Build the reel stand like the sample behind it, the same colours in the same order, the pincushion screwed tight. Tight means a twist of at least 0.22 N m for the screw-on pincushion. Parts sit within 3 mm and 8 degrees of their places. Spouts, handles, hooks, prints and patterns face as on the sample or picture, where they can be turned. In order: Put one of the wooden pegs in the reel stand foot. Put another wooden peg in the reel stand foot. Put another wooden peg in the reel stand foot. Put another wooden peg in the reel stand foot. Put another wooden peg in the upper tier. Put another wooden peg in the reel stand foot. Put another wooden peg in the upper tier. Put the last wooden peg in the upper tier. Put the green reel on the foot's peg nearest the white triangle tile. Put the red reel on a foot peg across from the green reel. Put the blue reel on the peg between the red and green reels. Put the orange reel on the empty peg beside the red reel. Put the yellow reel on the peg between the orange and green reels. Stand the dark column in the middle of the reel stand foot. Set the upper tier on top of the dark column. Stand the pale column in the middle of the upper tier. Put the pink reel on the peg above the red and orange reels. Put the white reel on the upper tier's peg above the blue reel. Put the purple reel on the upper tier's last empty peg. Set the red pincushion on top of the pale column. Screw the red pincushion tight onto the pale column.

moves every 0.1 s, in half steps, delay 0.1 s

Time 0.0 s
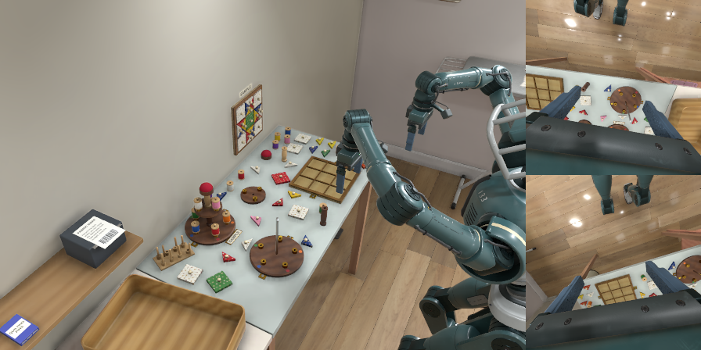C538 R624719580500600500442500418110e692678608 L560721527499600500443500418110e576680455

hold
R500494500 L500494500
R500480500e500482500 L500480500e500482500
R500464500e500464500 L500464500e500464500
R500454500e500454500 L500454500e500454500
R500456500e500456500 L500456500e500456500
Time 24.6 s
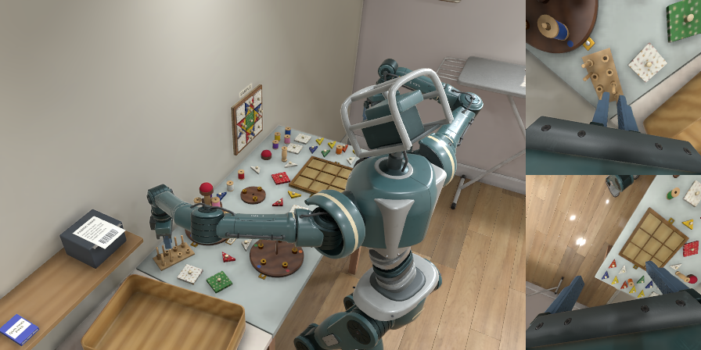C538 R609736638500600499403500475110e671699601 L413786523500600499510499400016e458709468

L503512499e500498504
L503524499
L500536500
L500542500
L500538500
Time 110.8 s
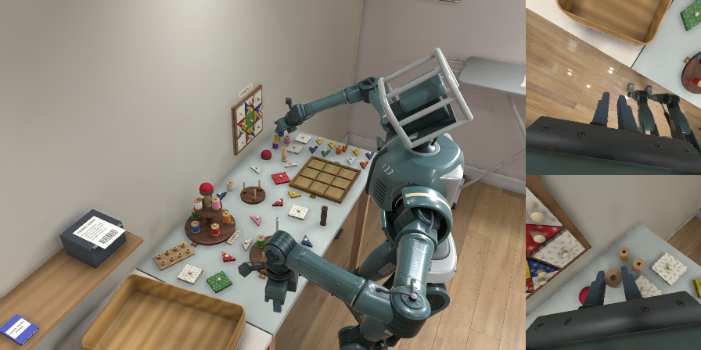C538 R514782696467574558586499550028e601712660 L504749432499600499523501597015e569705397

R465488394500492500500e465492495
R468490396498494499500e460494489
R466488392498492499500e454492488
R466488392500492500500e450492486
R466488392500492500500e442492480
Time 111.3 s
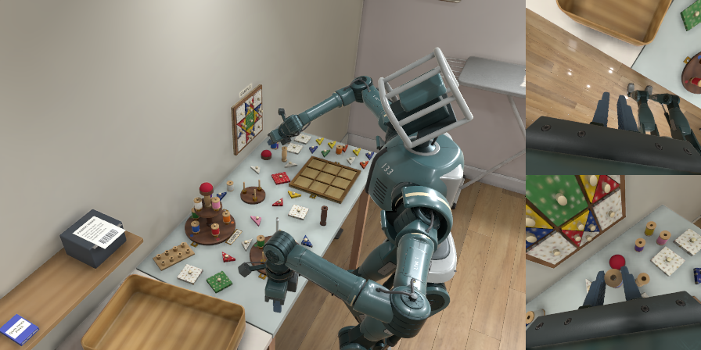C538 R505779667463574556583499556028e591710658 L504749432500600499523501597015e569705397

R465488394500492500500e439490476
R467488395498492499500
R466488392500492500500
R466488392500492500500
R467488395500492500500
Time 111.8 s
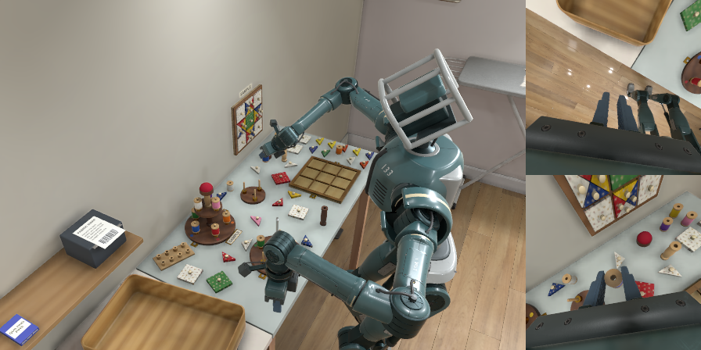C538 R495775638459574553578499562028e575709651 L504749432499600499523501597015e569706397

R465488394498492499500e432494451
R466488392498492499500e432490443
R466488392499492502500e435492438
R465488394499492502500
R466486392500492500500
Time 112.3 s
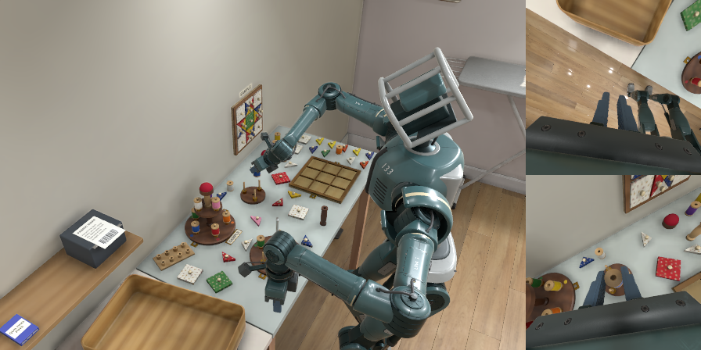C538 R485772607455574549573500568028e553707633 L504749432500600499523501597015e569706397

R469488391500492500500
R471488391500490500500
R479488390500490500500e457496422
R491486389499492502500
R505486390499492502500
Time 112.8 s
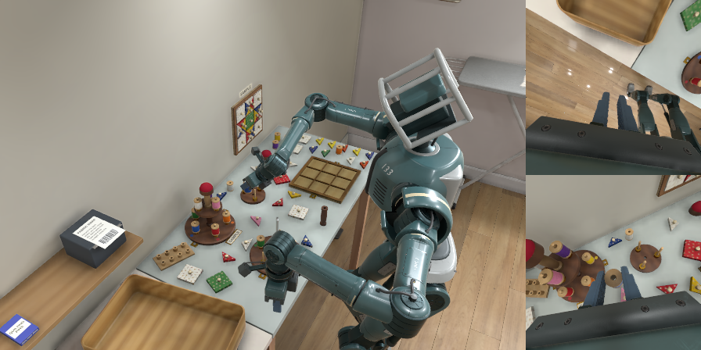C538 R478769581452575546568499573028e543708617 L504749432499600499523501597015e569705397

R518488391500492500500
R527488392500492500500
R531490392500492500500
R530490394500494500500
R530490394500494500500
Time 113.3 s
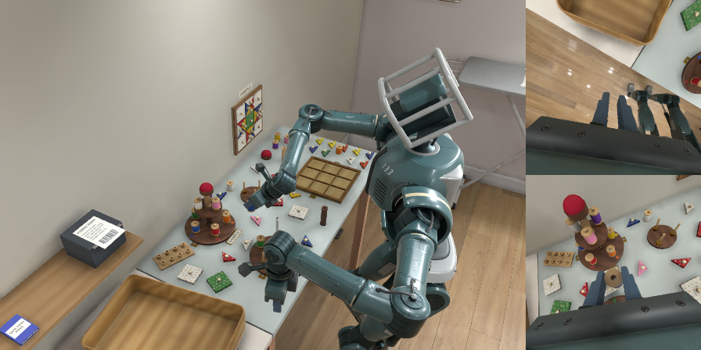C538 R483765549448574542563500578028e535708592 L504749432499600499523501597015e569705397

R532492395500492500500
R531506397500492500500
R527528406500494500500
R518562436
R508586472499498502500
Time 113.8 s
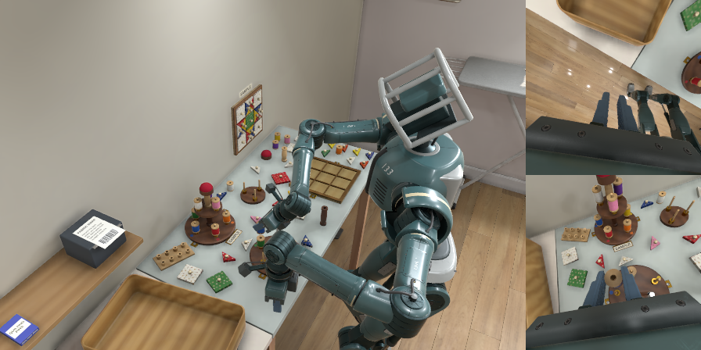C538 R491766524446574539559500581028e535711574 L504749432499600499523501597015e569705397

R501578494
R501552498
R501524498
R500508500
hold
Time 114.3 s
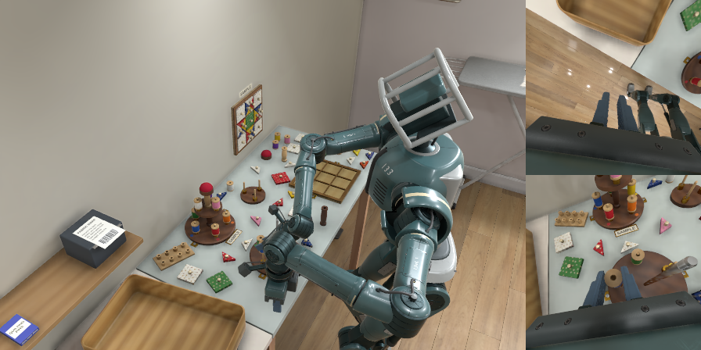C538 R492782520445574539558500582028e537720569 L504749432499600499523501597015e569705397

hold
R501500503501500498500
R501504503
R499510502
R499516502
R500528500
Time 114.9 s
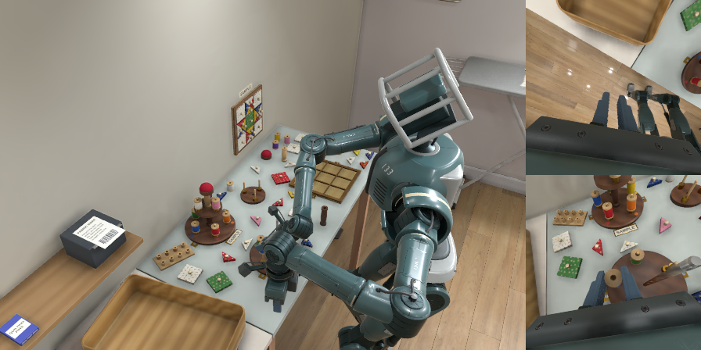C538 R492783521445574539558499582028e537720569 L504749432499600499523501597015e569705397

R500538500
R500544500
R500540500
R501528498
R500514500
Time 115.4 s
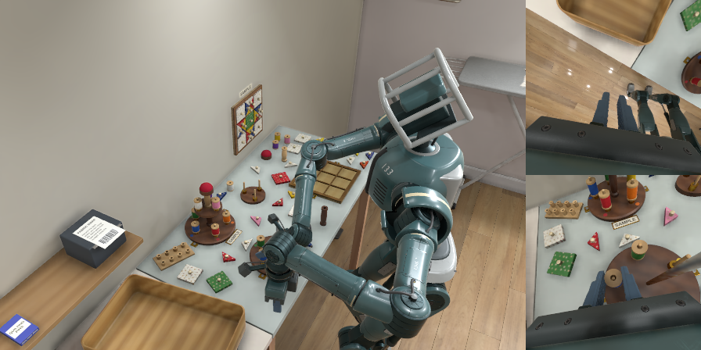C538 R492793521445574539558499582028e538726568 L504749432499600499523501597015e569705397

R500506500
hold
hold
hold
R500500500500500500513
hold
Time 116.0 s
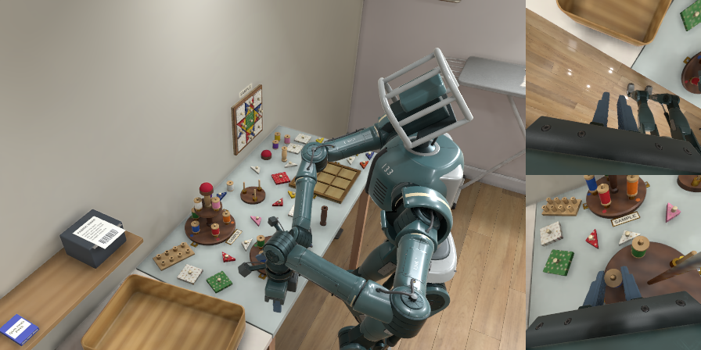C538 R492795521445574539558499582028e538727567 L504749432499600499523501597015e569705397

hold
hold
R500490500
R500474500
R500448500e492462509
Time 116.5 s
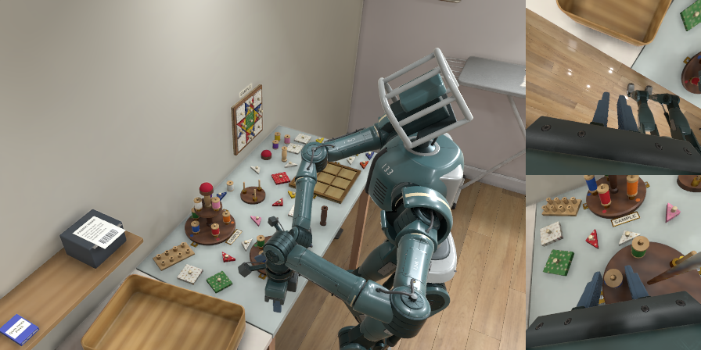C538 R492794521445574539558499582041e538726567 L504749432499600499523501597015e569705397

R500418500
R500398500
R502390501
R502386504
R503388507
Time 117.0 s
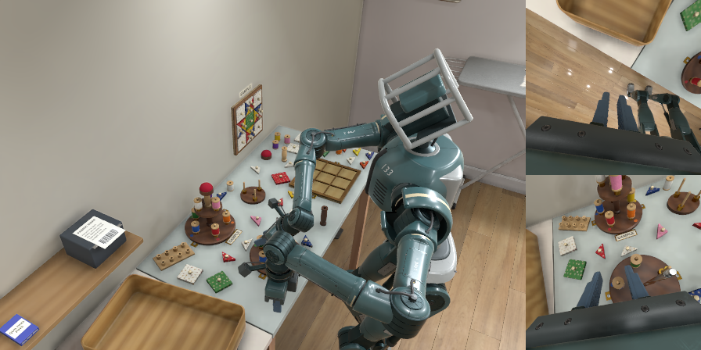C538 R492772521445574539558500582041e536713571 L504749432499600499523501597015e569706397

R512404526502508501500e502434523
R528432557502520501500e506422532
R542466585501530498500e510420544
R549502599501534498500e513432551
R552522605501536498500e516440550
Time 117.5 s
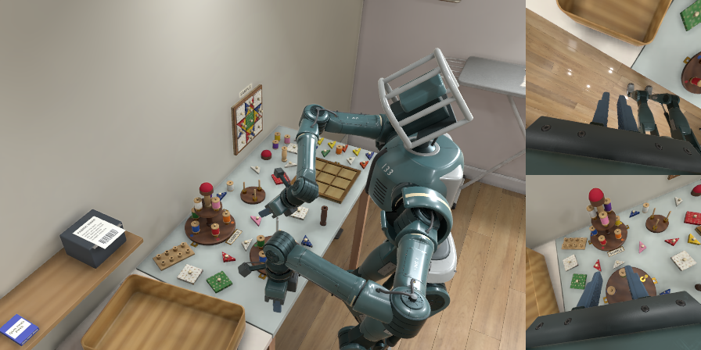C538 R497751531450574545567500574041e537694579 L504749432499600499523501597015e569705397

R554528606500536500500e514456549
R556530607500538500500e511478558
R555530605501538498500
R553530604501538498500e512494564
R555528605501536498500e519484561
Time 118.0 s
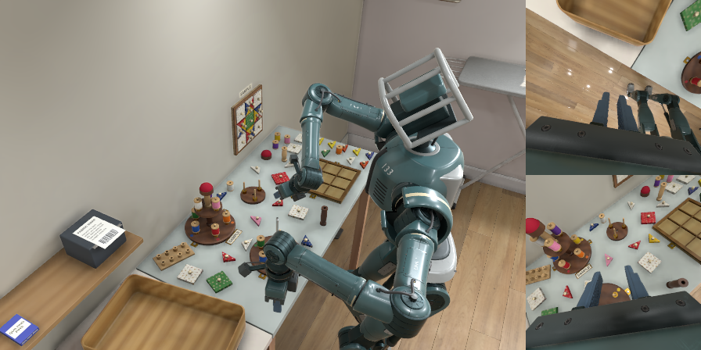C538 R511757559467574559587500549041e540685594 L504749432499600499523501597015e569705397

R556526603500536500500e520490562
R556526600500536500500
R554528602501536498500
R554528599501536498500
R556526600501536498500
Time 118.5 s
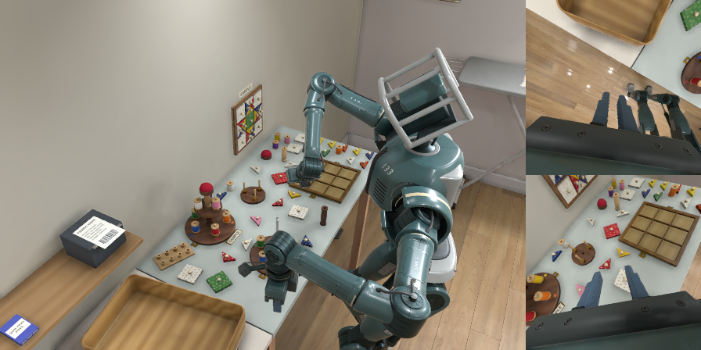C538 R527765588490574566599499516041e547685616 L504749432499600499523501597015e569705397

R556524600500536500500
R556526600500536500500
R553526596500534500500e562542590
R553524594503534499500e571556594
R554524595503534499500
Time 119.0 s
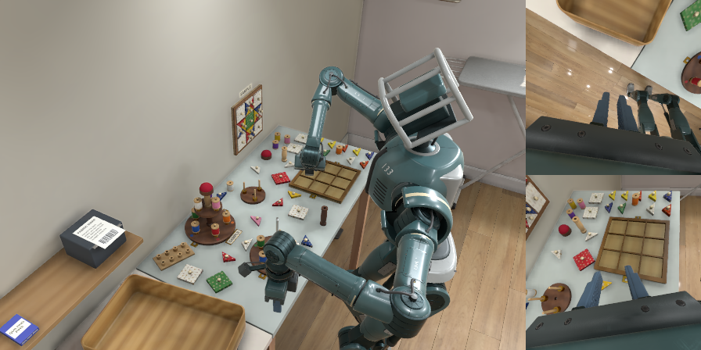C538 R541771613510574566599499486041e559690635 L504749432499600499523501597015e569705397

R553526596500536500500
R553526596500536500500e595534566
R551526595502534501500e603550561
R553526596502534501500e604554548
R553526596500534500500e604550536
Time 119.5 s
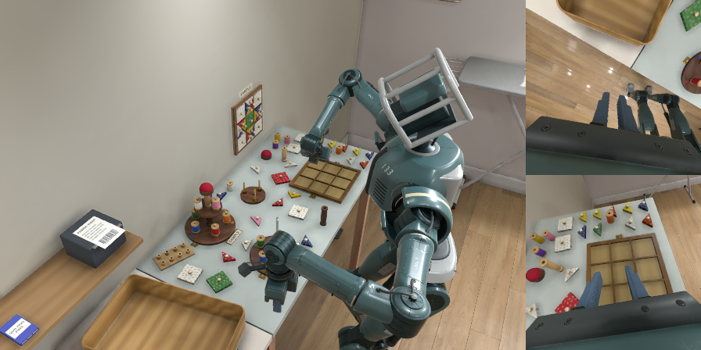C538 R555778638531574560589499455041e583702654 L504749432499600499523501597015e569705397

R551524595500534500500
R551524595502534501500
R551526595502536501500
R553526594501534498500
R550526594500534500500
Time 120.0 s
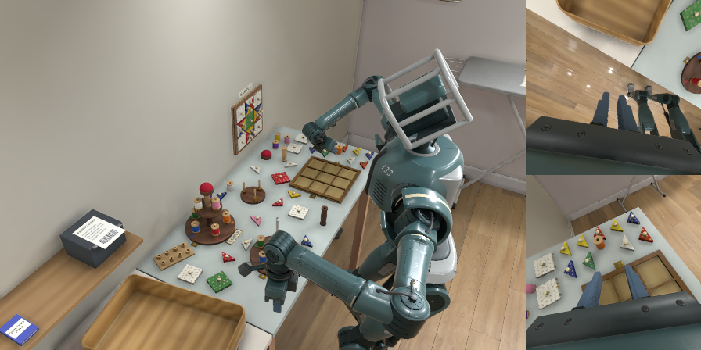C538 R570785664548574547570500429041e606711661 L504749432499600499523501597015e569706397

R549526592502534501500
R547524588502532501500
R538524575502528501500
R524522548502518501500
R511516523500508500500
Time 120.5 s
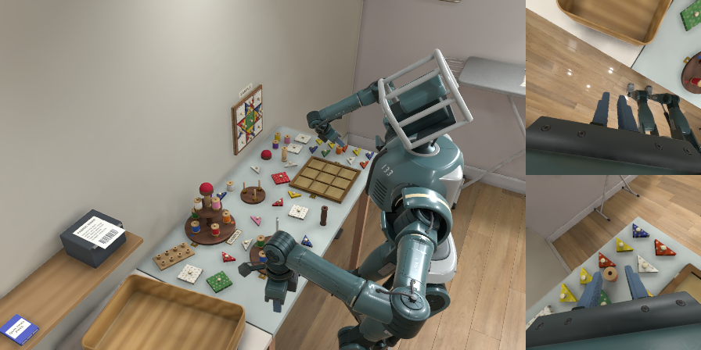C538 R583792687560573531546500411041e614714661 L504749432499600499523501597015e569706397

hold
R499502502
hold
hold
R501502498
R504508498
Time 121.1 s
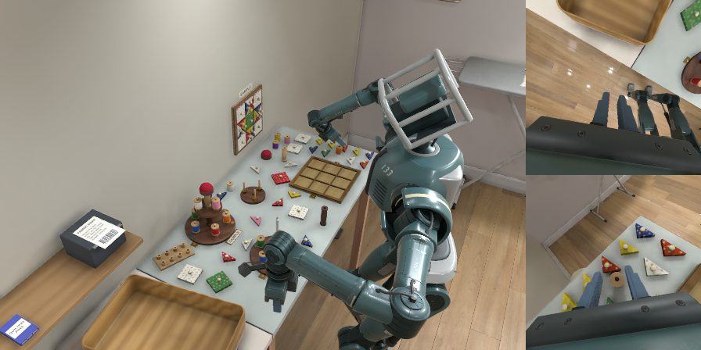C538 R585794690562573529542500409041e613714661 L504749432499600499523501597015e569706397

R503520499
R500530500502500501500
R500530500
R500526500
R500516500
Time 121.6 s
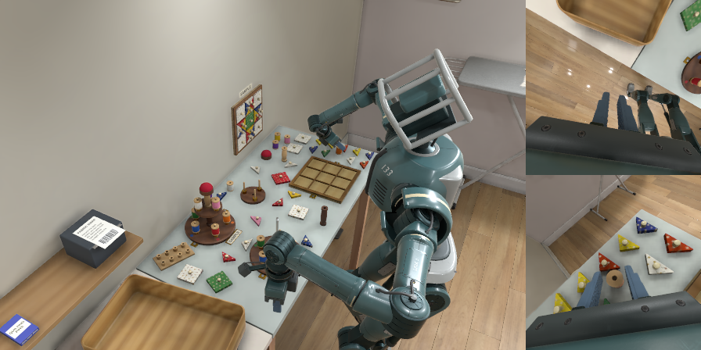C538 R585800690561573530543501410041e610714661 L504749432499600499523501597015e569706397

R500508500
hold
R500502500e503506499 Le498500499
R500500500500500500460
hold
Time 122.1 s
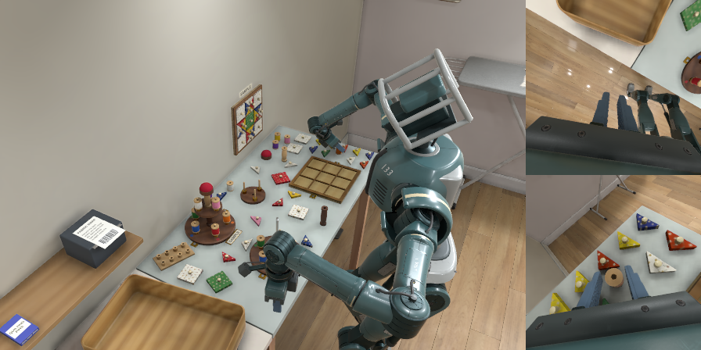C538 R585801690561573530543501410039e609715661 L504749432499600499523501597015e569706397

hold
hold
hold
hold
R500484500
R498462499
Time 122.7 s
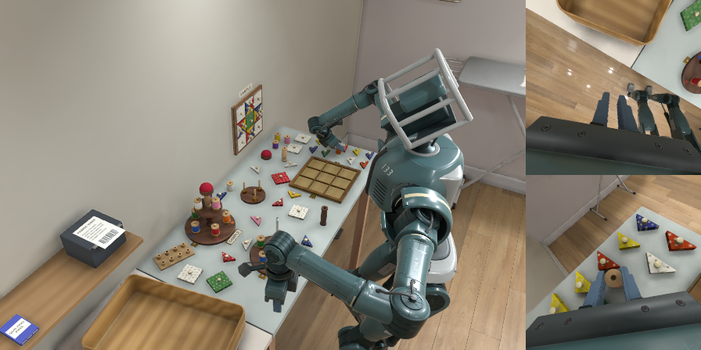C538 R585801690561573530543501410027e609715661 L504749432499600499523501597015e569706397

R490436489500496500500
R481422477500490500500
R461440452500478500500
R441468428499468497500
R429486414499462497500
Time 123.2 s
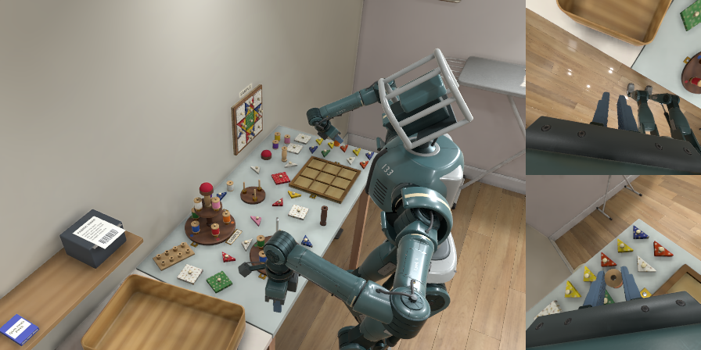C538 R579786683557574536553501415027e616714661 L504749432499600499523501597015e569706397

R428494411498460499500
R429498414500462500500
R427498413500462500500
R429498414498462499500
R430498412498460499500e417496482
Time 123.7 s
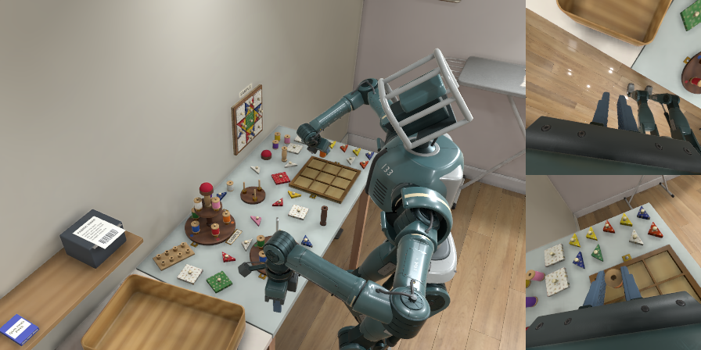C538 R559784660541573554579500439027e600714660 L504749432499600499523501597015e569706397

R430496412500460500500e413496474
R428496411499462502500e415496471
R428498411497462501500
R428496411498462499500
R434496410500462500500
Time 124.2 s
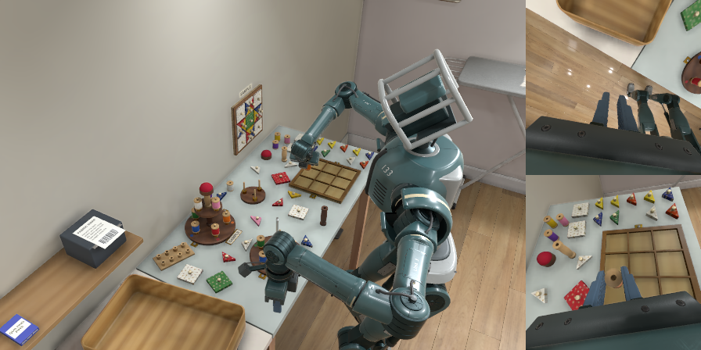C538 R538783633518574565597500475027e573714650 L504749432499600499523501597015e569706397

R440498407500462500500
R456498400500462500500
R469496394500460500500e434500440
R479496390499460502500e437496435
R484496389497462501500e438490426
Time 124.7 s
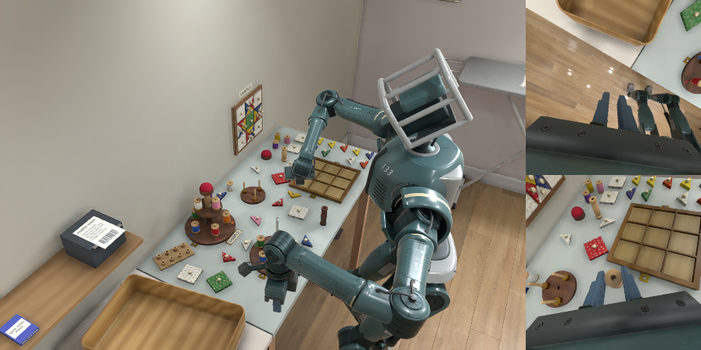C538 R527782609495573568600500507027e557715638 L504748432499600499523501597015e569706397

R490498388498462499500e438484417
R488496387500460500500e445490414
R488496387500462500500e450486410
R488498387500462500500e455478402 Le499496502
R489498385500462500500e464486402
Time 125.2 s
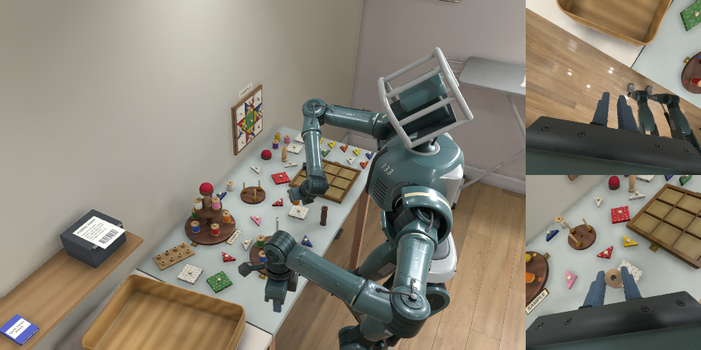C538 R524782578472574562591500541027e542712616 L504749432500600499523501597015e569705397

R489498385498460499500e474494409
R489496385497460501500e482500416
R489496385499460502500e487504414
R489498385500462500500e492500415
R489498392500464500500
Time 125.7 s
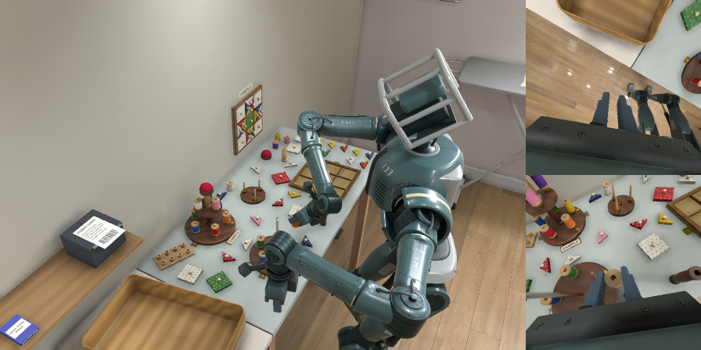C538 R521781547452574548570500571027e535710591 L504749432499600499523501597015e569706397

R494504423498474499500
R495510455497484501500
R497508482
R500504496500498500500
hold
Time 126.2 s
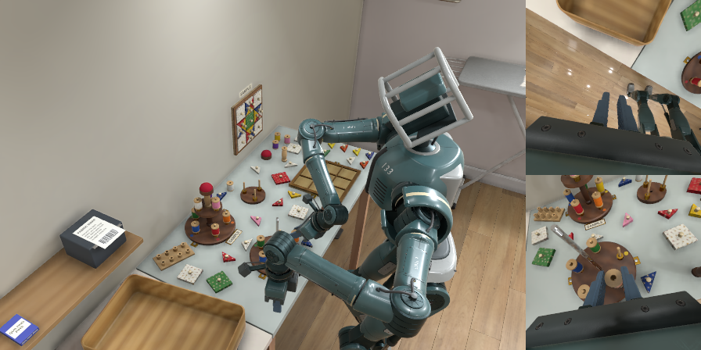C538 R519782533445574538557500582027e535711578 L504749432500600499523501597015e569705397

hold
R499506502
R501512503502502501500
R501524503
R500532500
